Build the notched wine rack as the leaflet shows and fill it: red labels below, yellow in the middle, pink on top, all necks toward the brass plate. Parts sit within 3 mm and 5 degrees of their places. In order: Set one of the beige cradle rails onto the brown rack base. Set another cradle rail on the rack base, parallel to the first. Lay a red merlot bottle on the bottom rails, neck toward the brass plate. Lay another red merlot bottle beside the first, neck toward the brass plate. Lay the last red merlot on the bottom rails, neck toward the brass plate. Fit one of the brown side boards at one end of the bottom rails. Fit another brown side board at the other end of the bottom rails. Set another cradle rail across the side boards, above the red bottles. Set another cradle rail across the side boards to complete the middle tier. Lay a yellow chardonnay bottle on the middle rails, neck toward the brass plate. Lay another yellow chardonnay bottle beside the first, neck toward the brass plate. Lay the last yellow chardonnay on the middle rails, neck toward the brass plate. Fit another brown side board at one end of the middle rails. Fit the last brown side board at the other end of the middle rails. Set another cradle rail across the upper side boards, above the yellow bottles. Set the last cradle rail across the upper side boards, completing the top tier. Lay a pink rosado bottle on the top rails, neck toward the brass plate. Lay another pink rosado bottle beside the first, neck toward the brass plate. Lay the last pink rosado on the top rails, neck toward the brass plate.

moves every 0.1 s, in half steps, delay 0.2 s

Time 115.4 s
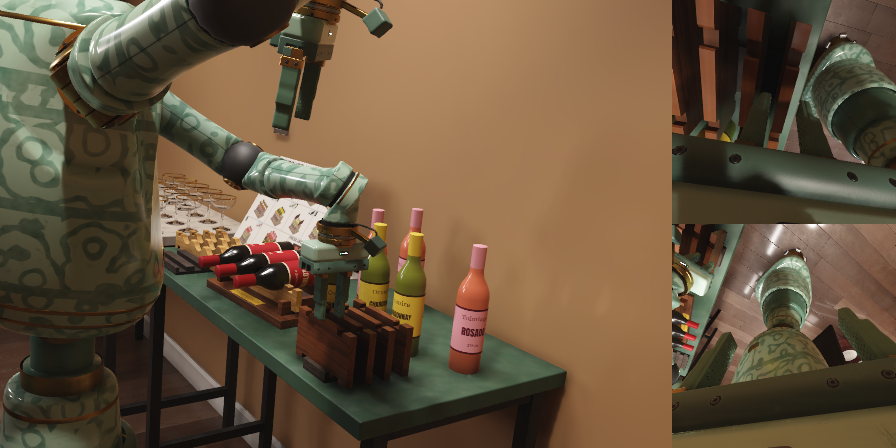C511 R486510472487599509485507401110e478479400 L505596527500600498418499443029e456542583

L500522500
L500510500
hold
hold
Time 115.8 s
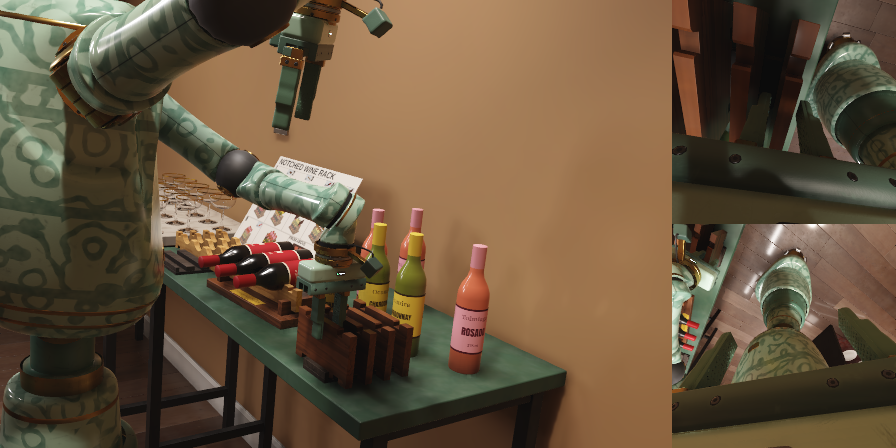C511 R486510472487599509485507401110e478479400 L504602527501600498418499443029e455544582

L498498499500500500471
hold
hold
hold
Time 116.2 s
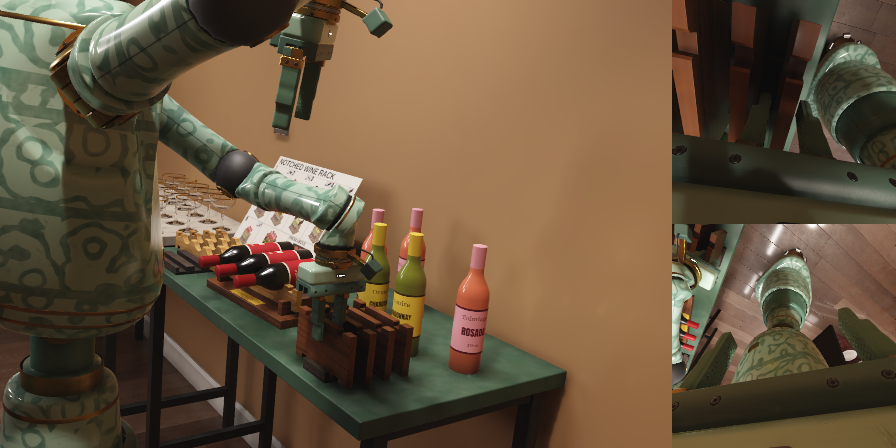C511 R486510472487599509485507401110e478479400 L504602527501600498418499443014e455544582

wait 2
L500488500
L500476500
L500454500
L499438502
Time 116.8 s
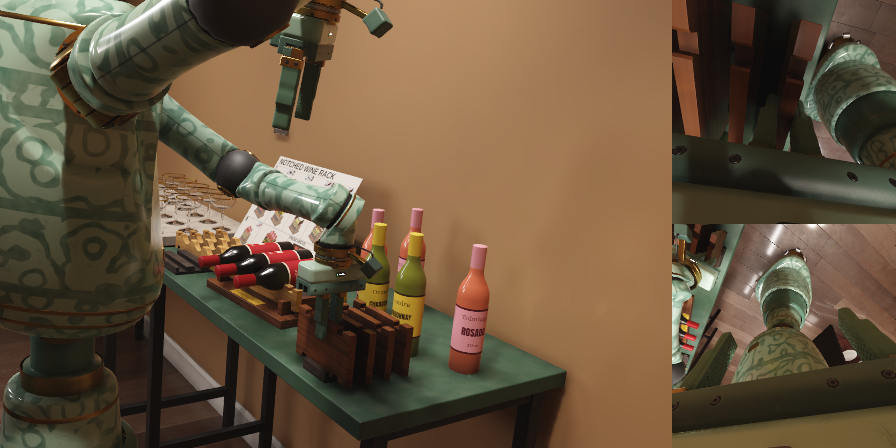C511 R486510472487599509485507401110e478479400 L504600527501600498418500443014e455543582

L502428501
L500432500
L500446500
L500464500
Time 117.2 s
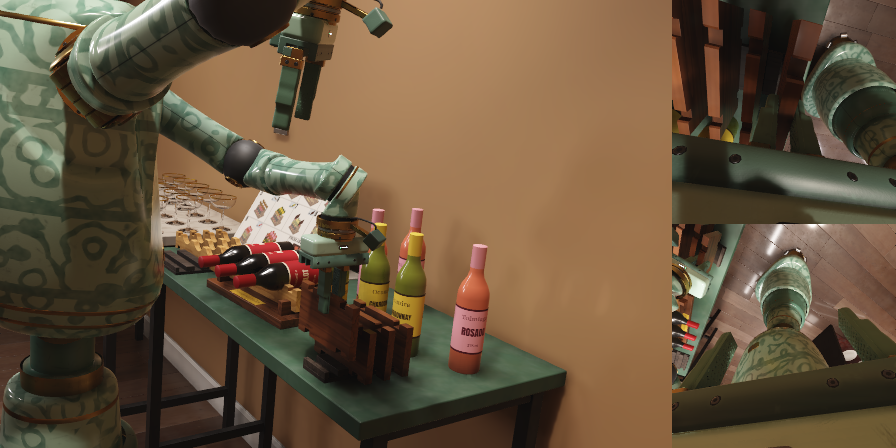C511 R486510472487599509485507401110e478479400 L504587527501600498418500443014e459537585

L500482500
hold
hold
L502492501498496499500
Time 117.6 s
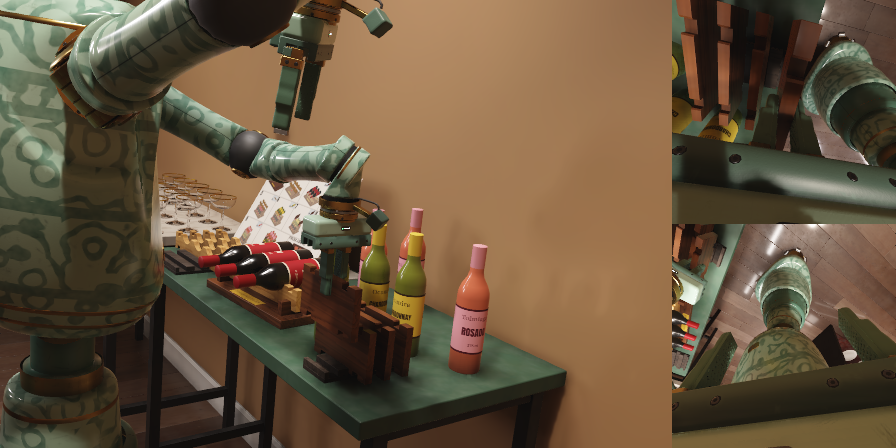C511 R486510472487599509485507401110e478479400 L504582528500600498418499443014e460535585

L504484504498492499500
L511472510496484498500
L517462515495478497500
L522450520493472496500
L524440523493466496500
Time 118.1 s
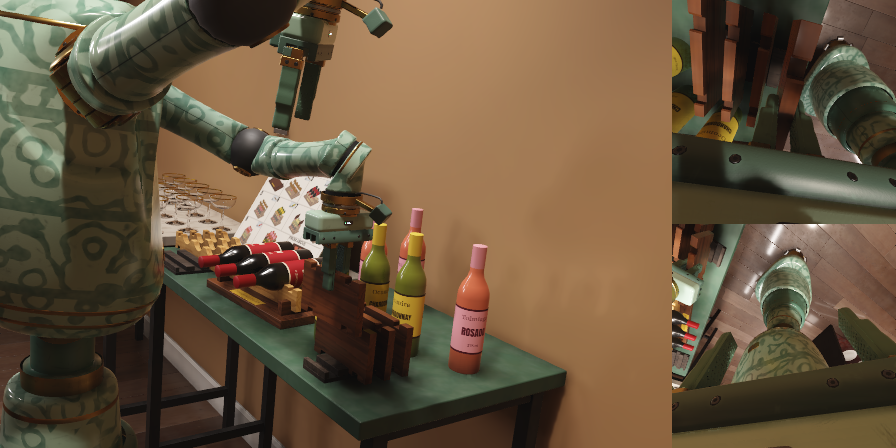C511 R486510472487599509485507401110e478479400 L506578529502600496423499437014e461532588

L516436530493464496500e505468531
L506436541495464497500
L491436554496464498500
L478436563496462500500
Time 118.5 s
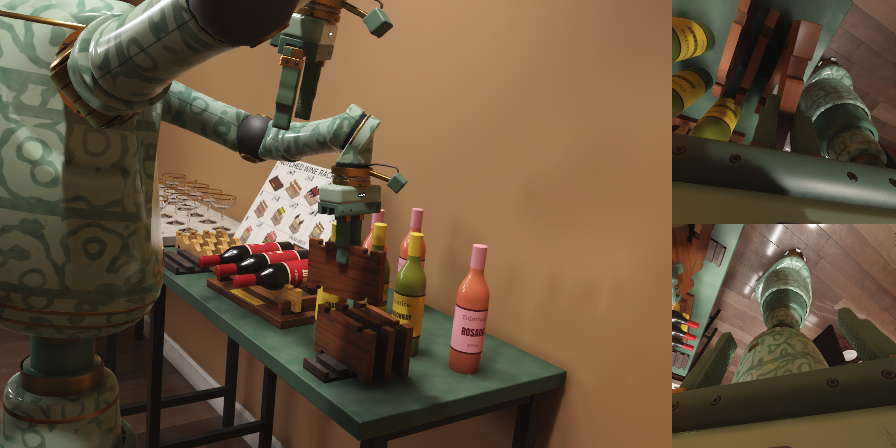C511 R486510472487599509485507401110e478479400 L510567534505600492440497420014e462525595

L468438569496462503500
L462438573496462504500
L460438576496464504500
L460438576496464503500e460452576
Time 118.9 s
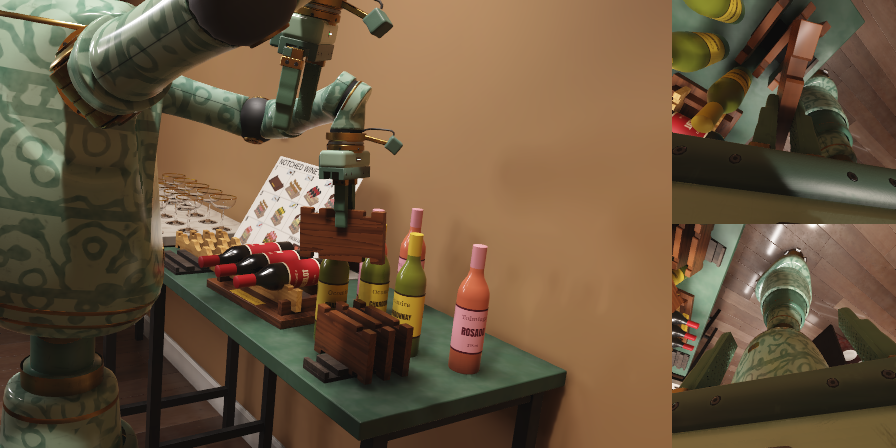C511 R486510472486599509485507401110e478479400 L505554548507599491463494407014e458515611

L460438576496462503500e457454568
L461440574496462503500
L466456573496464503500
L473480569498464504500
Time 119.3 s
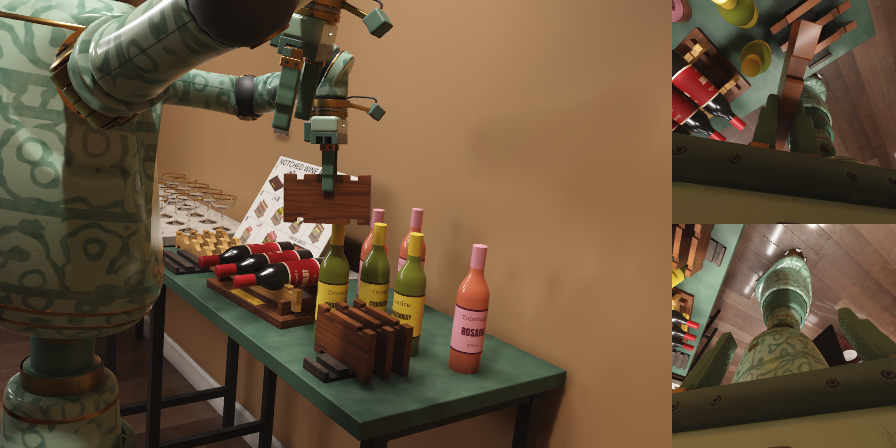C511 R486510472487599509485507401110e478479400 L497541563509599490489491401014e448505626

L484514564500462504500
L493544559502462505500
L502572555504464504500e472540520
L508588551506464505500e482550509
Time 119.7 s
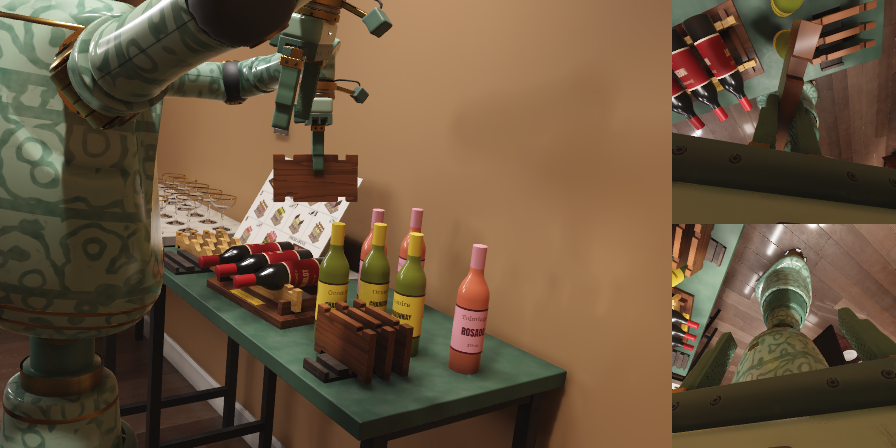C511 R486510472487599509485507401110e478479400 L493538576509599491513489401014e441502633

L509596549505462507500e484552505
L509596549505464507500e485548504
L507594548504464506500e484548501
L507590544504468504500
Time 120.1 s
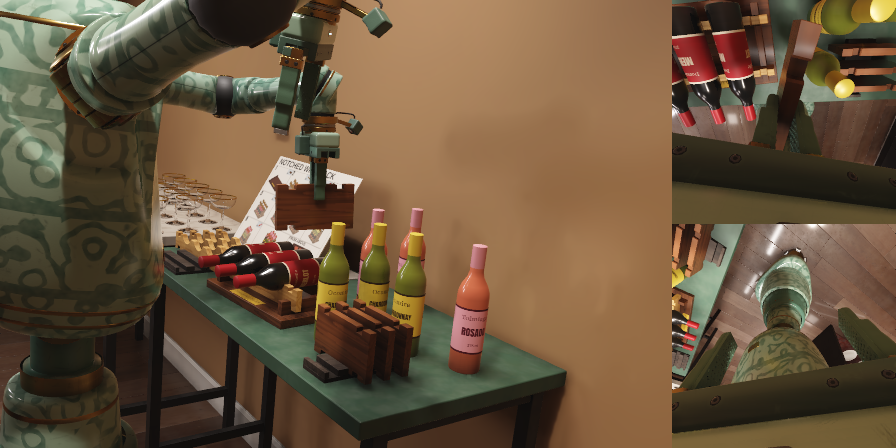C511 R486510472487599509485507401110e478479400 L495558588505600496542494410014e436514636

L505580536503474504500
L503566526503480504500
L503544517501488503500
L501526507500494500500
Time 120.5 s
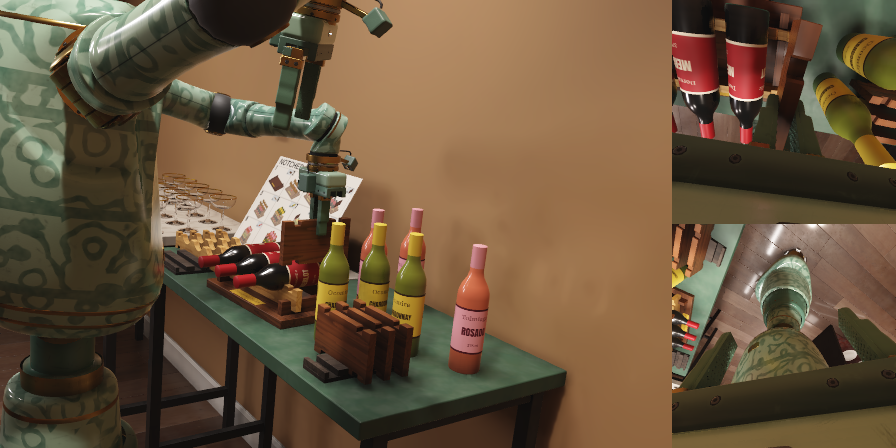C511 R486510472487599509485507401110e478479400 L496576596502600499561498421014e434522635

L499510502
hold
L500498500
hold
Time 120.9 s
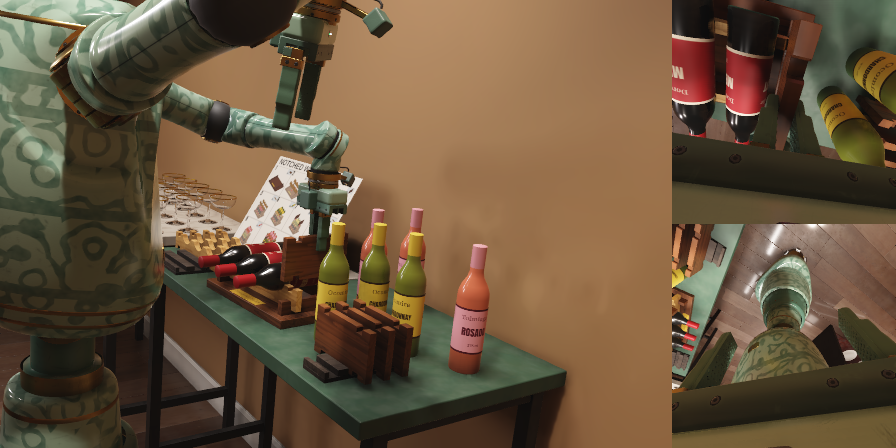C511 R486510472487599509485507401110e478479400 L497581598501600499564498423014e433524635

hold
L500502500
L500506500
L500508500
L498510499501500498500
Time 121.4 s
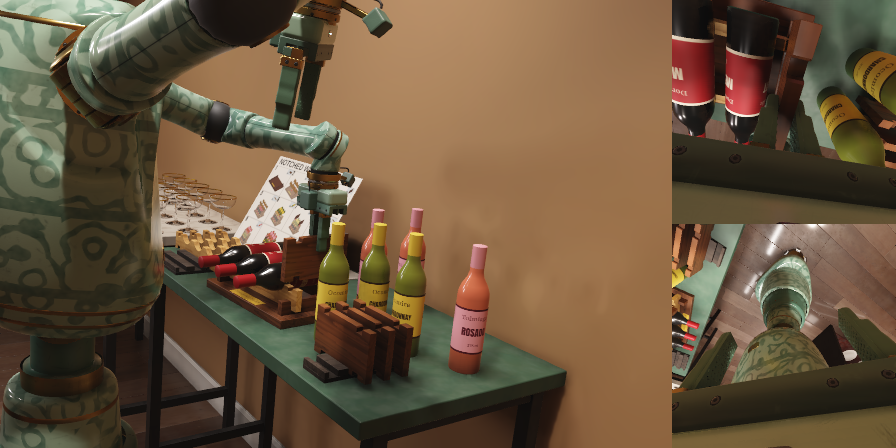C511 R486510472487599509485507401110e478479400 L497582598501600499564498423014e433524634

L498510499
L497510501
L500510500
L500510500
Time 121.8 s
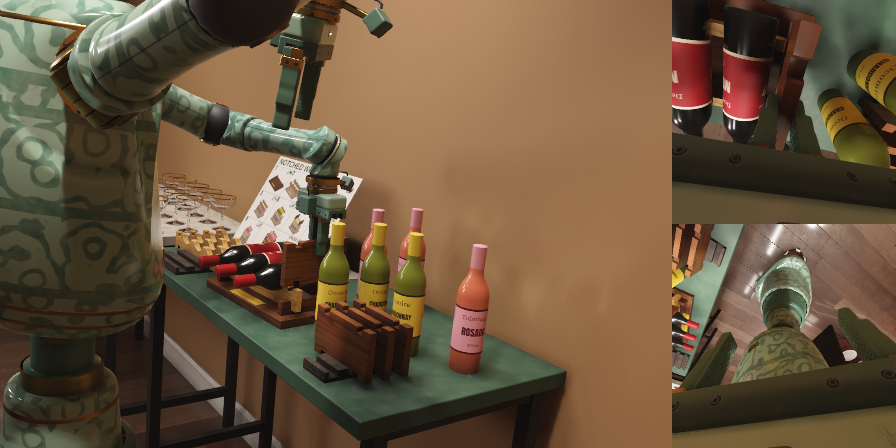C511 R486510472487599509485507401110e478479400 L497584598502600499564498423014e433525634

L500510500
L498510499
L498510499
L500512500
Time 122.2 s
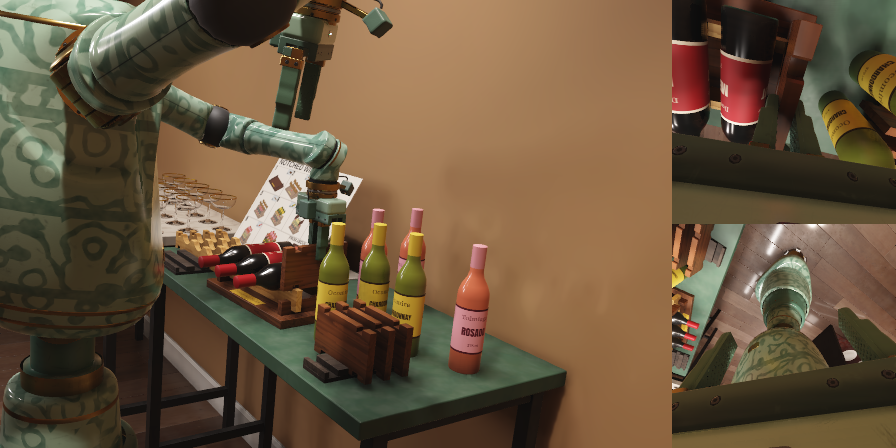C511 R486510472487599509485507401110e478479400 L497587598502600499564498423014e433527634

L500510500
L500510500
L498510499
L498508499
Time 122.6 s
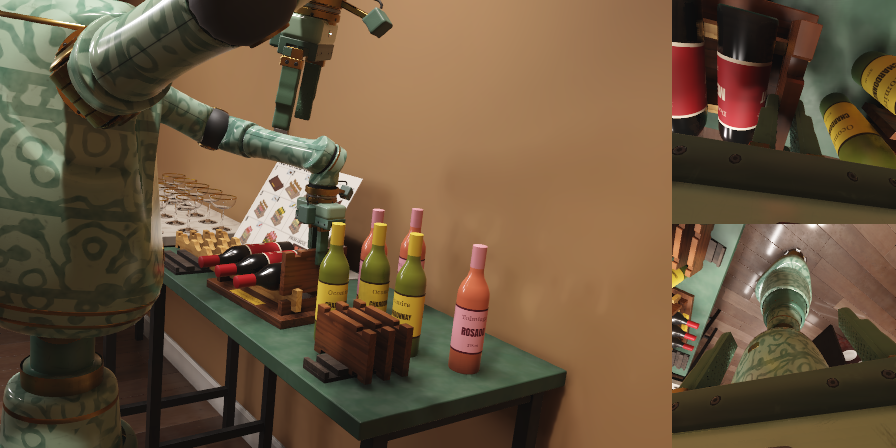C511 R486510472487599509485507401110e478479400 L497589598502600499564498423014e433528633

L500504500
hold
hold
hold
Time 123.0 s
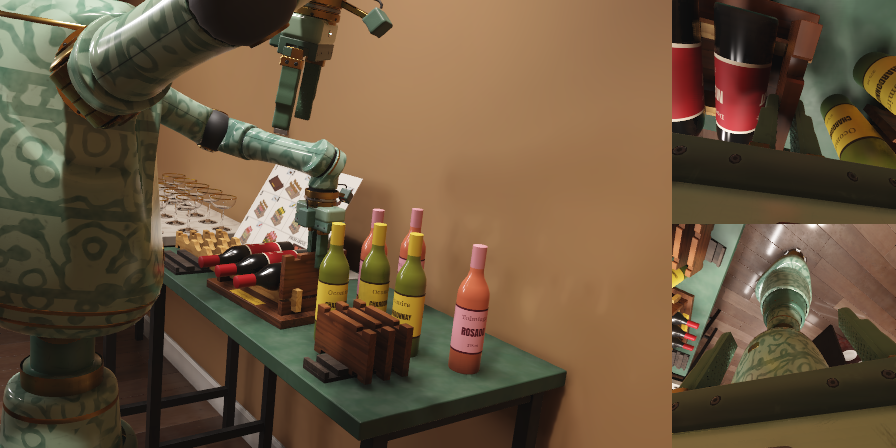C511 R486510472487599509485507401110e478479400 L497591598502600499564498423014e433529633

L498500499500500500516
hold
hold
hold
hold
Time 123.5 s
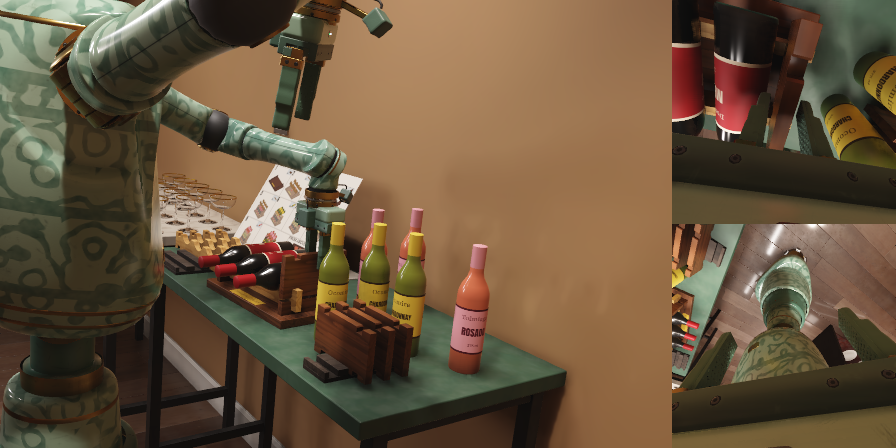C511 R486510472487599509485507401110e478479400 L497591598502600499564498423030e433529633

hold
L500492500
L500480500
L498466495500504500500
L494454486500508500500
L486448473500516500500
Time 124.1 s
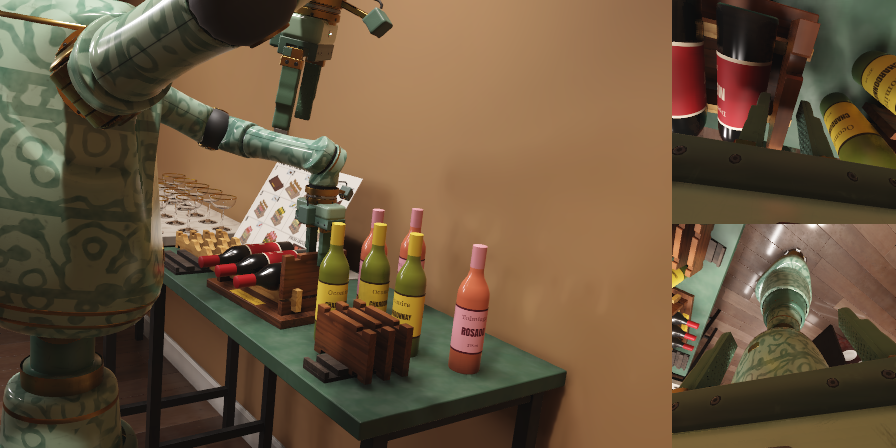C511 R486510472487599509485507401110e478479400 L497587597502600499563498423030e433527634

L482446460498522499500
L475450447497530501500
L471454437497536501500
L471462432497538501500
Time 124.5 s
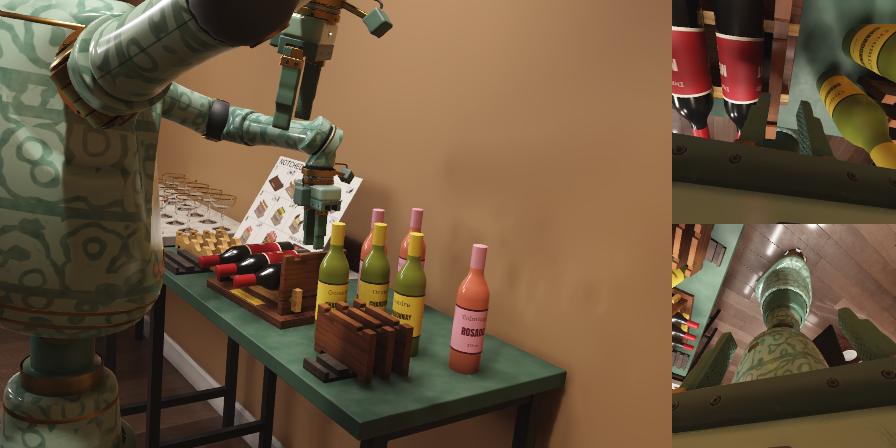C511 R486510472487599509485507401110e478479400 L493576590502600498551497414030e434522635

L476468430497538501500
L487476427499540502500
L495486424500540500500e541506462
L505498422498538499500
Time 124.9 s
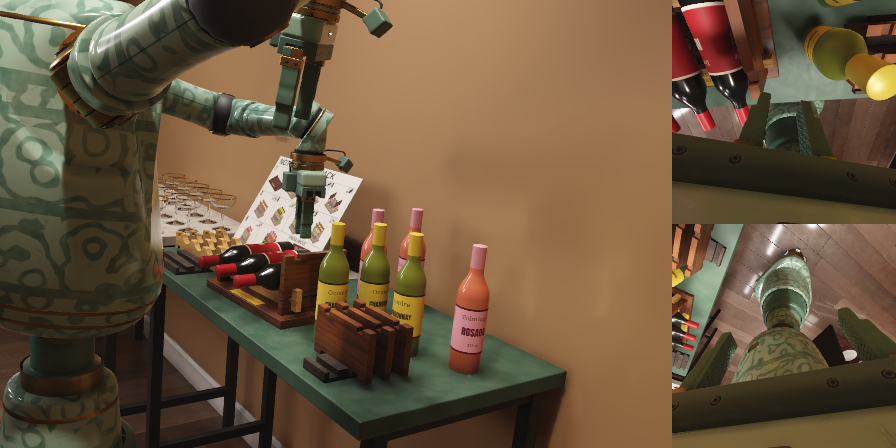C511 R486510472487599509485506401110e478479400 L488570575501600497525497403030e440519631

L511506423499538497500
L518510428499538497500
L521514435499538497500
L525520445498538499500
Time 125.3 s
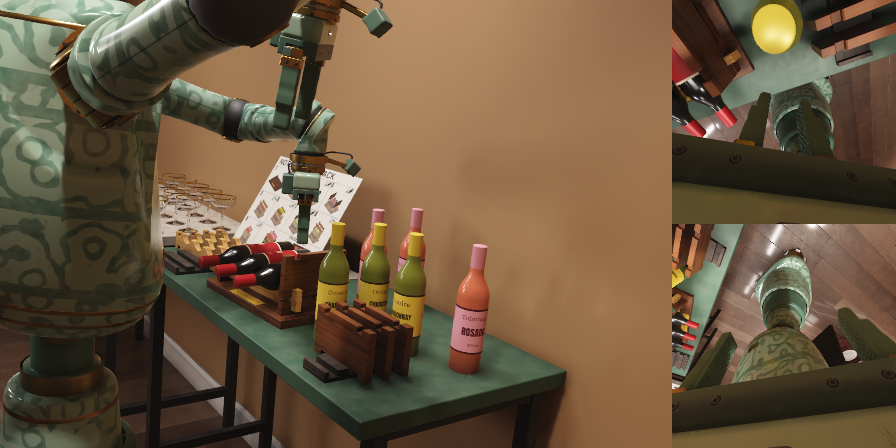C511 R486510472487599509485506401110e478479400 L490570560502600496497496400030e448522621

L528524453501540498500
L530526461501540498500e518532451
L533526465501538498500e516532450
L534526468500538500500e515528452
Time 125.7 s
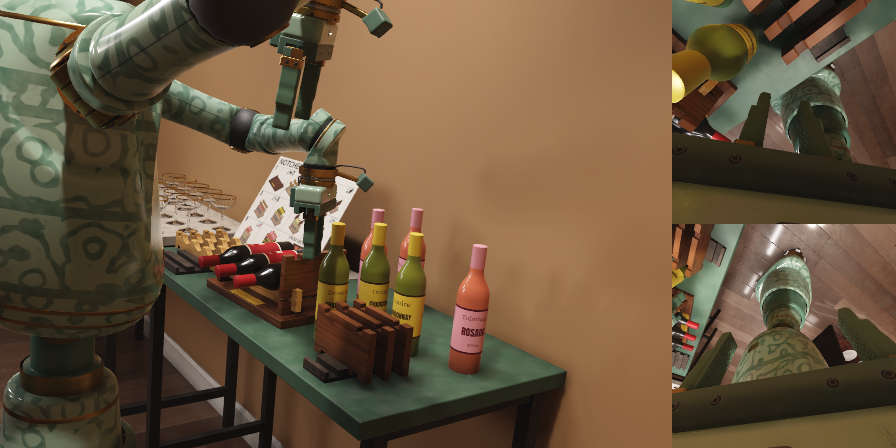C511 R486510472487599509485506401110e478479400 L496575549501600496469497405030e454527611

L534528468503538499500e514524449
L534528468501538498500
L534526468501538498500
L534528468501538498500
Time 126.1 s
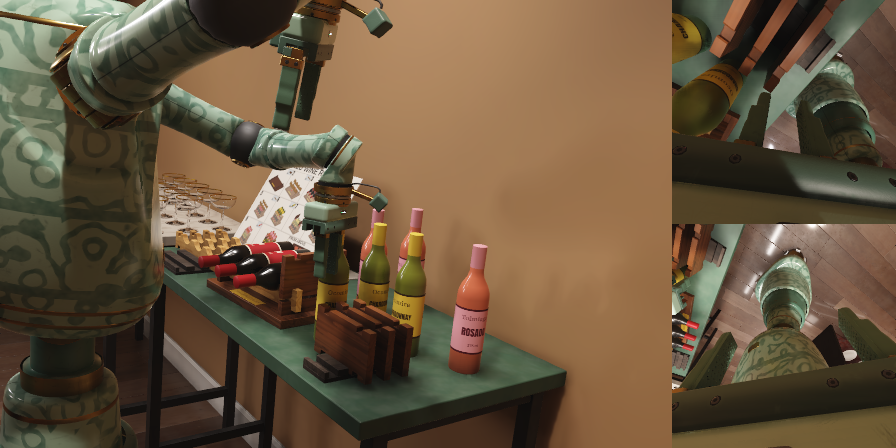C511 R486510472487599509485507401110e478479400 L503581542500600497444497417030e457532600

L533526469501538498500
L529524472501534498500
L525518477501528498500
L517512484501518498500
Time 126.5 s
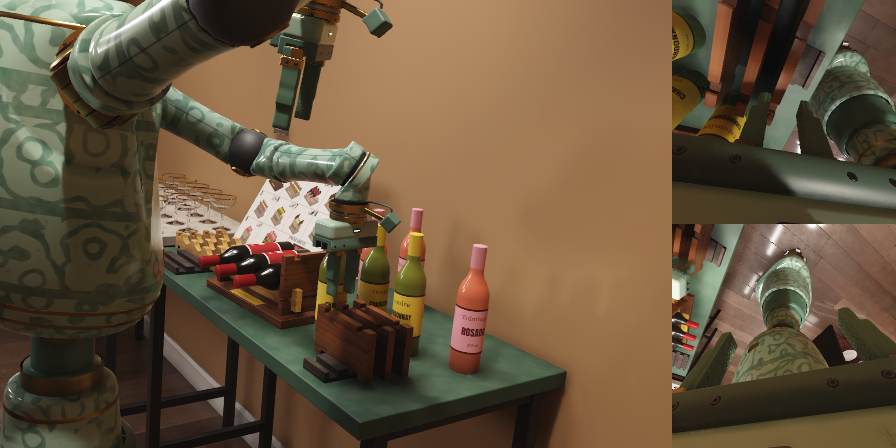C511 R486510472487599509485506401110e478479400 L510587536500600497424498435030e459535589

L511506492501510498500
L504502496
L501500498498502499500
L499500502
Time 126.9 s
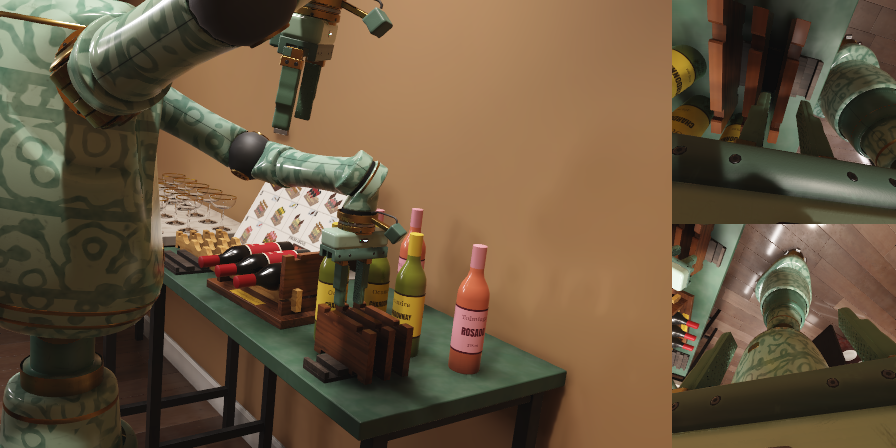C511 R486510472487599509485507401110e478479400 L513588533500600498418499442030e460535584

hold
hold
hold
L498506499
L500516500503500499500
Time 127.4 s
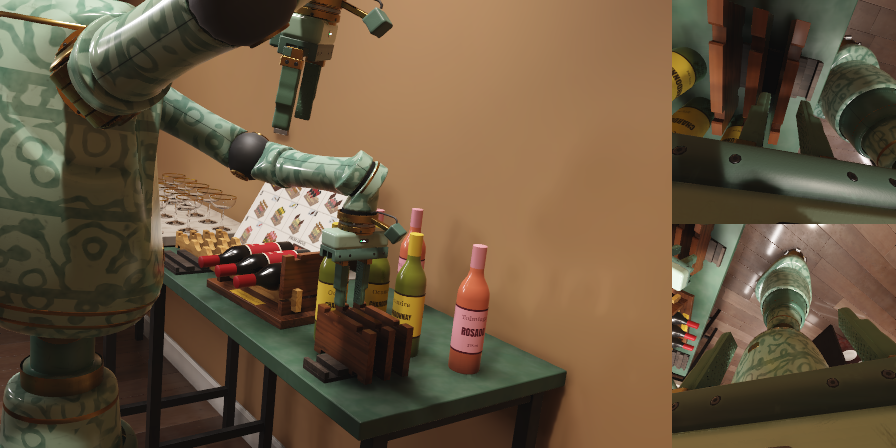C511 R486510472487599509485507401110e478479400 L513589534500600497418499442030e460535585

L501530498
L499540497
L498546499
L498546499
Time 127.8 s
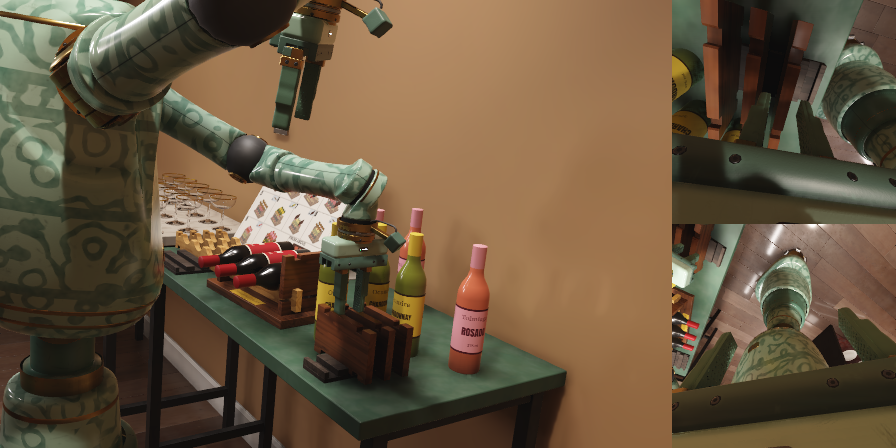C511 R486510472487599509485507401110e478479400 L513594533501600498418500442030e459538583

L500534500
L498522499
hold
L499502502
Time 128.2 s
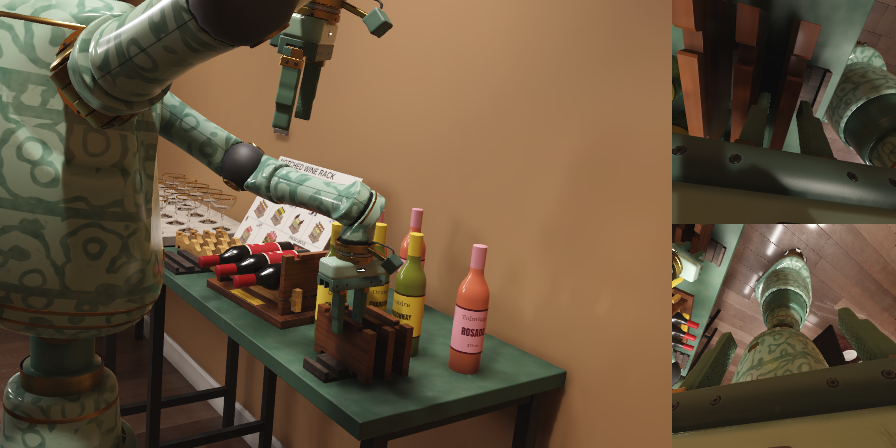C511 R486510472487599509485507401110e478479400 L513601533501600498418499442030e458540581

hold
L500500500500500500470
hold
hold
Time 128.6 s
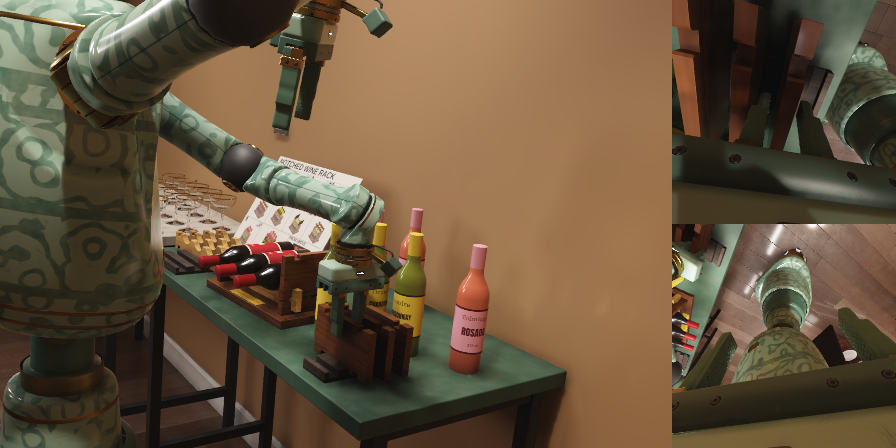C511 R486510472487599509485507401110e478479400 L513602533501600498418500442014e457541581

hold
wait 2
L500488500
L500474500
L500454500
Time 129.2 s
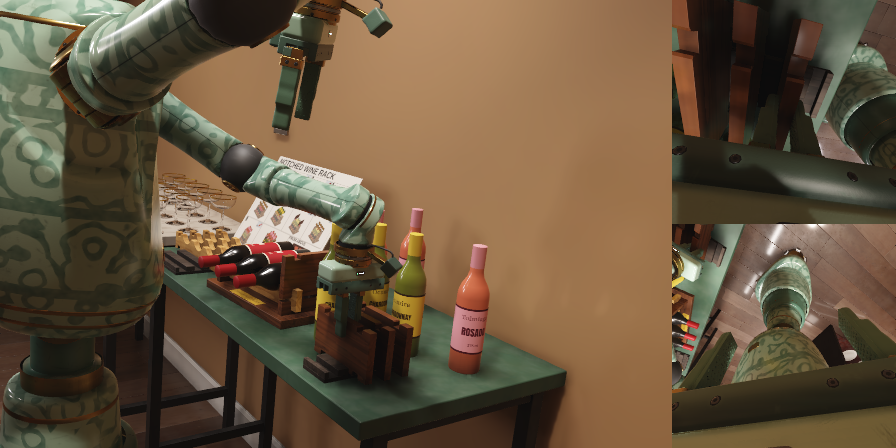C511 R486510472487599509485507401110e478479400 L513602533501600498418499442014e457541581

L500438500
L500428500
L500430500
L500446500
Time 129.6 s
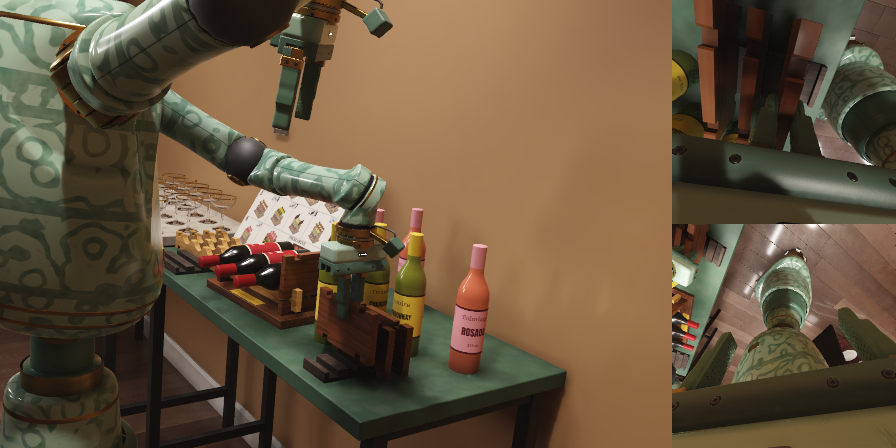C511 R486510472487599509485507401110e478479400 L513590533501600498418500442014e459536584

L500466500
L500484500
hold
hold
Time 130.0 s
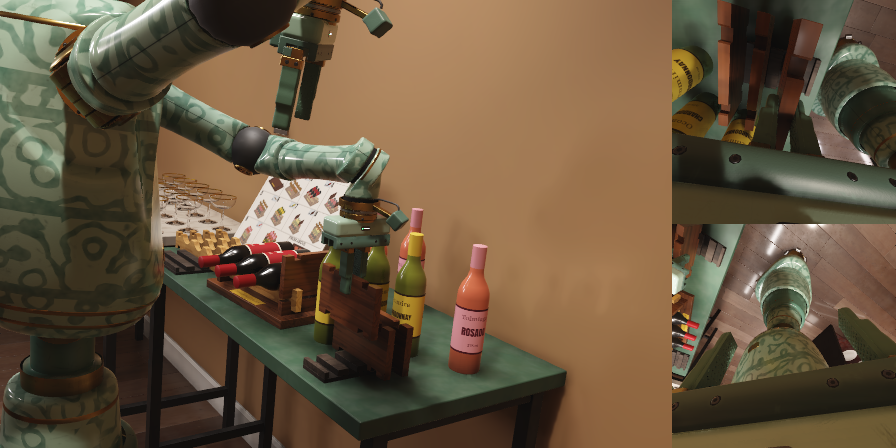C511 R486510472487599509485507401110e478479400 L513583533501600498418500443014e461532585

hold
L496490504500498500500
L492478512498492499500
L486462524498486499500
L480446537499480497500
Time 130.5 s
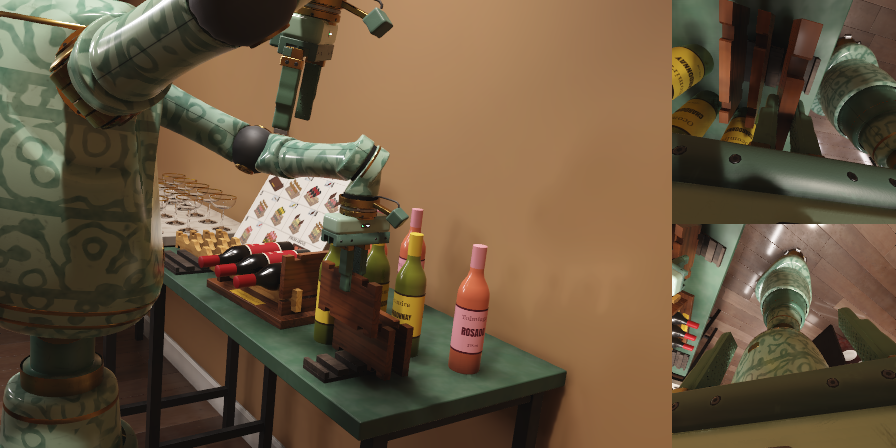C511 R486510472487599509485507401110e478479400 L512581534501600498419500441014e461532587

L472428547499472497500
L469416554497466496500
L466410559497464496500
L465408561497464496500
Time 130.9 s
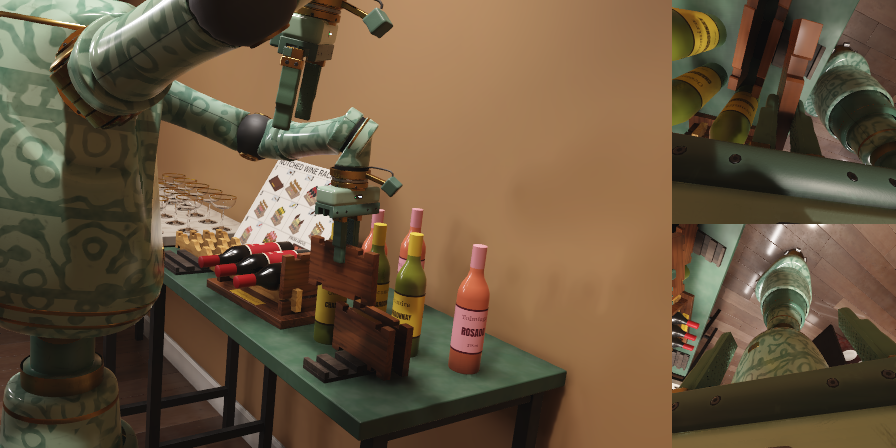C511 R486510472486599509485507401110e478479400 L507567543504600497432501427014e460524601

L464406563499464497500e479430570
L464408563499464497500
L464420565499464497500
L465436570499464497500
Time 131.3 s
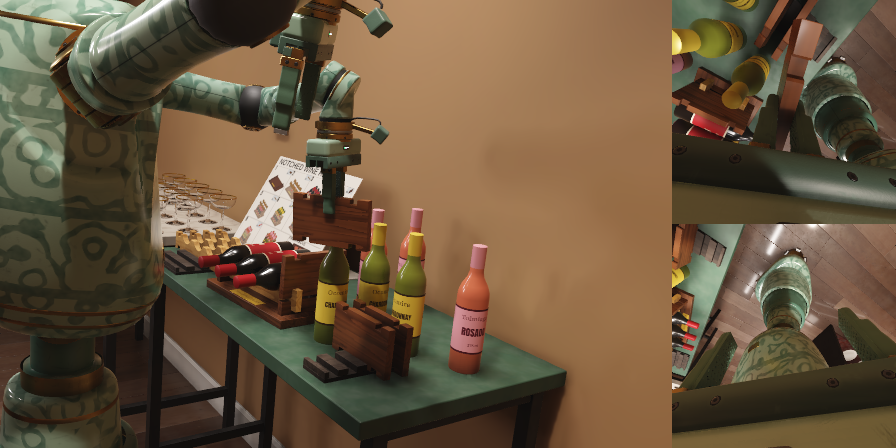C511 R486510472486599509485507401110e478479400 L500548556508600497453501412014e456510616

L465464581499462497500
L465488590497462496500e434488570
L464512596500462496500e429510567
L464526600500462496500e422520564
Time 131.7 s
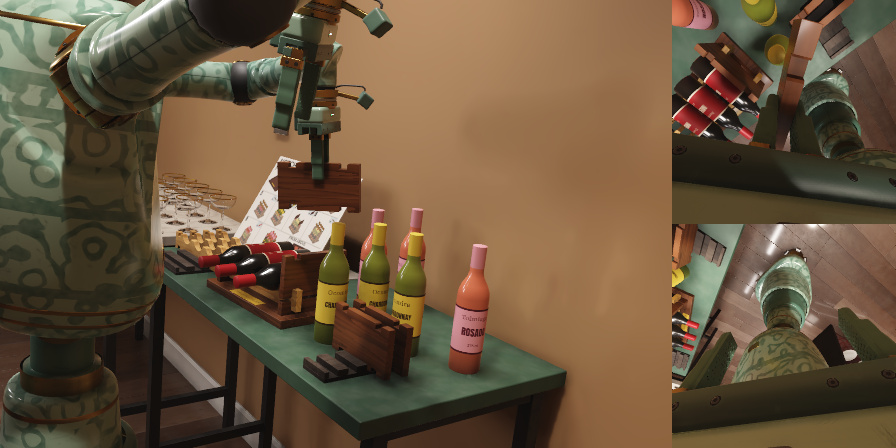C511 R486510472486599509485507401110e478479400 L493540572511599499477501403014e444501630

L465536603500462496500e415524558
L464536605500462496500e413522550
L462538604502462496500e411520545
L462538604501462498500e412518537
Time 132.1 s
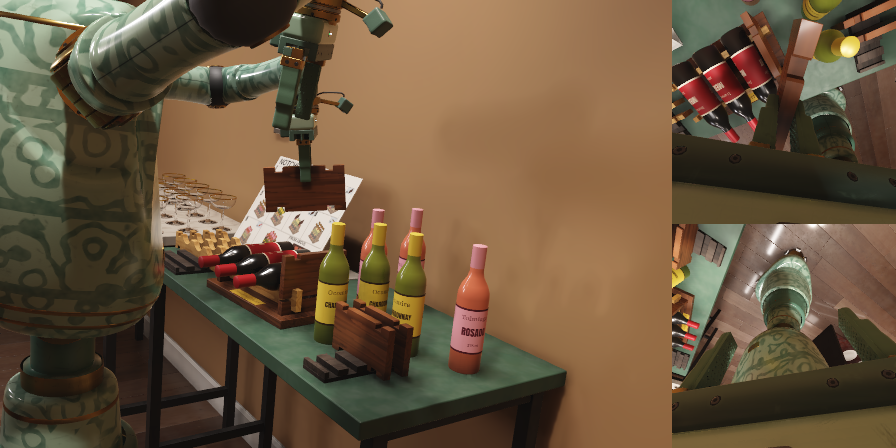C511 R486510472487599509485507401110e478479400 L486547593515599502505501400014e427506642

L459540600500462500500
L457544597499464502500
L451548590500468504500
L448552586496472507500
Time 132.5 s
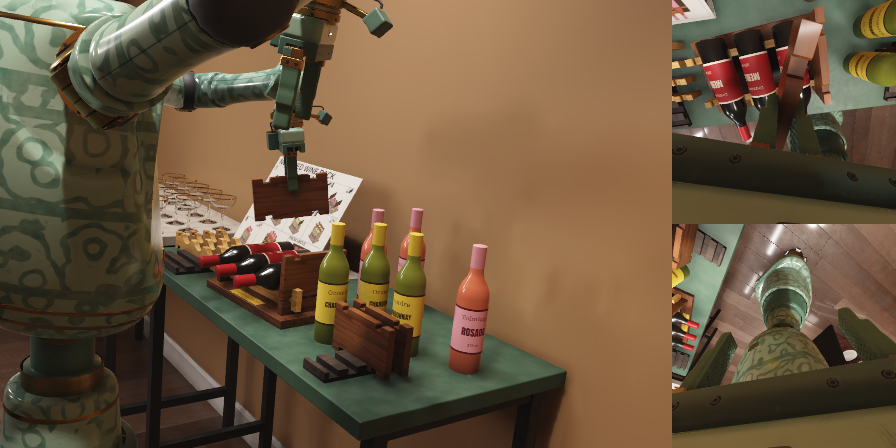C511 R486510472487599509485507401110e478479400 L478556614514599505531501405014e409510649

L445554584496472509500
L443556583493472510500
L444558577494474508500
L448558573494476508500
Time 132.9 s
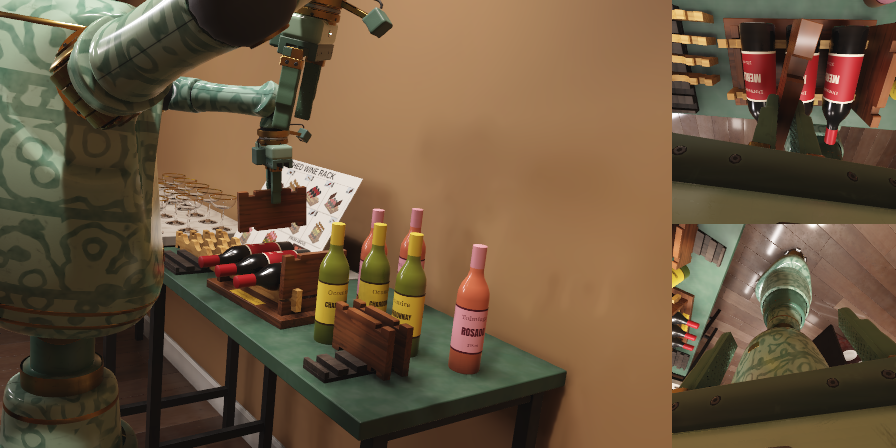C511 R486510472487599509485507401110e478479400 L467567632507600504550500413014e394511651

L456552561496480507500
L468544547497484505500
L480532526498490504500
L489520513
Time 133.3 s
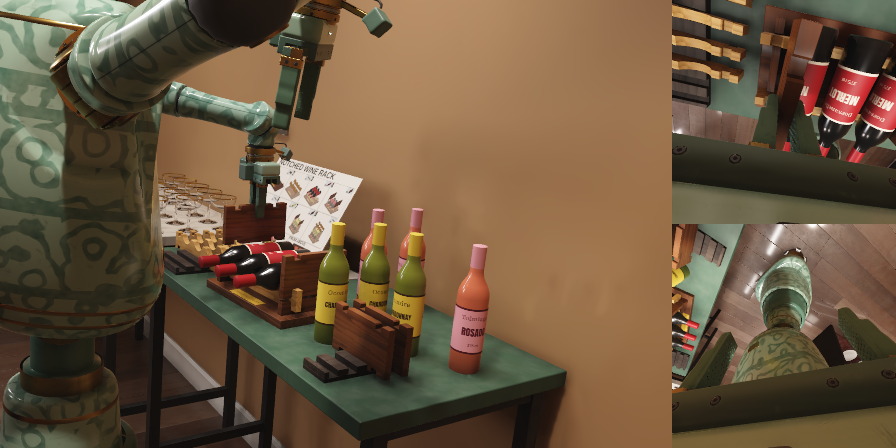C511 R486510473487599509485507401110e478479400 L458578645502600501562499422014e386511651

L496508503
hold
hold
L500498500
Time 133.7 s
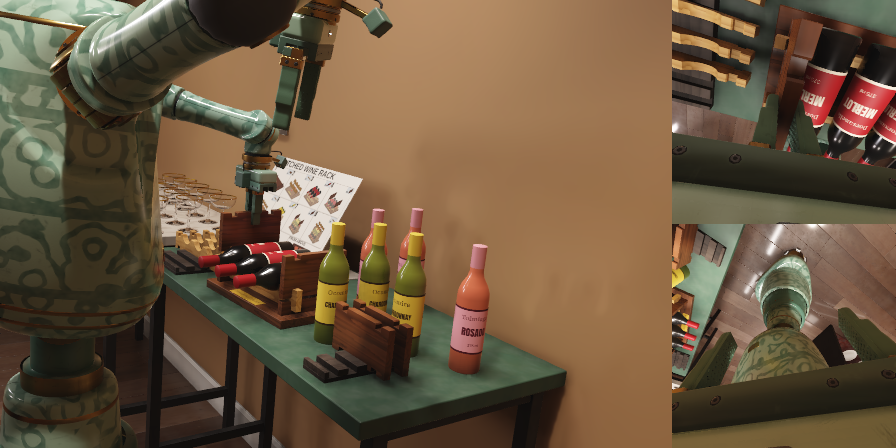C511 R486510472487599509485507401110e478479400 L457581647501600500564500423014e386511651

hold
L500500500
L500504500
L502508501
L502510501
L500510500
L500508500
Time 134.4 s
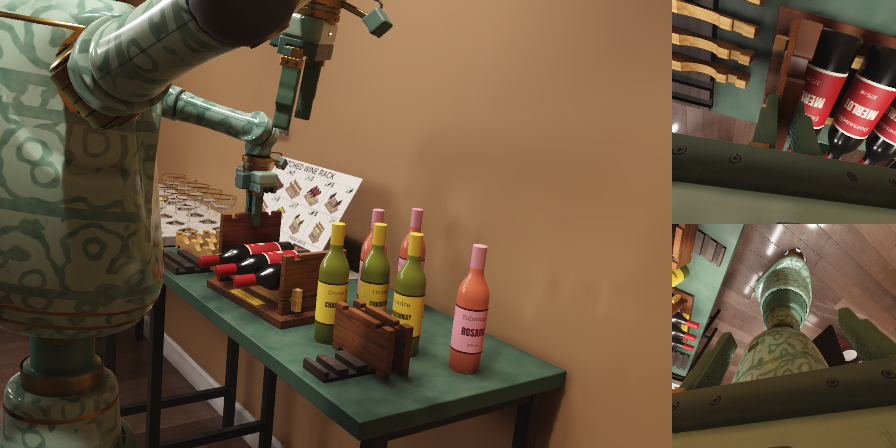C511 R486510472487599509485507401110e478479400 L458583647501600500564499423014e386512651

L500508500
L500510500
L498510499
L498510499
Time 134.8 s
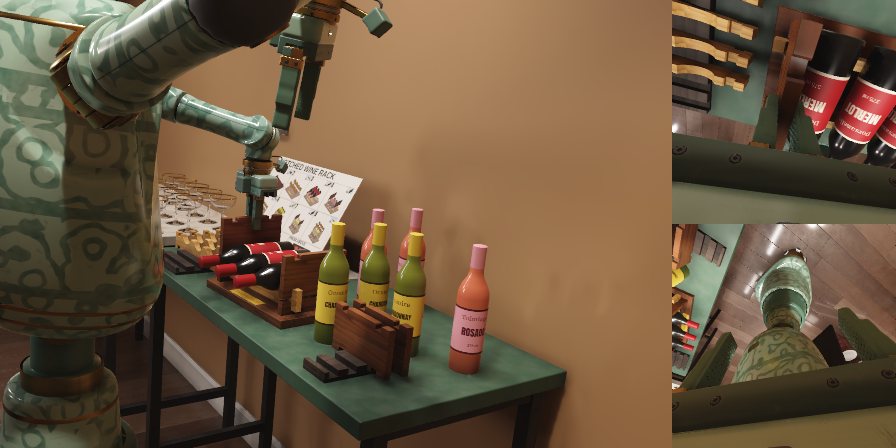C511 R486510472487599509485507401110e478479400 L458585647501600500564499423014e387513651

L498510499
L500510500
L500510500
L500510500
